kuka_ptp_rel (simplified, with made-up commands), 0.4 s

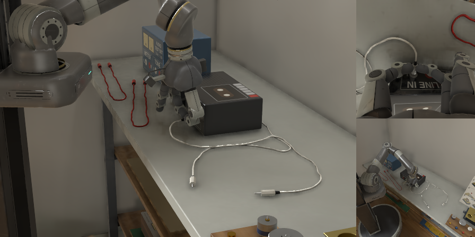R joints -50 73 -92 131 47 107 126, 452 -72 35, 7 16 -98, -50 86 10, 5, tips 0 -17 158, 30 104 173, 0 11 160, -30 94 176. Torso joints 715. Base. Camera 548 -1497 571, -8 93 -35, 100 8 -1

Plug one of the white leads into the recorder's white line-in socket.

PTP_REL {A1 -0.05, A2 -0.04, A3 -0.06, A4 0.04, A5 -0.06, A6 0.01, A7 0.00}
GRIP(15.0)
SET_thumb({thumb_x 0.0, thumb_y -6.5, thumb_z 0.1})
SET_middle({middle_x 0.0, middle_y 5.9, middle_z 0.4})
SET_ring({ring_x 0.0, ring_y 1.8, ring_z -0.3})
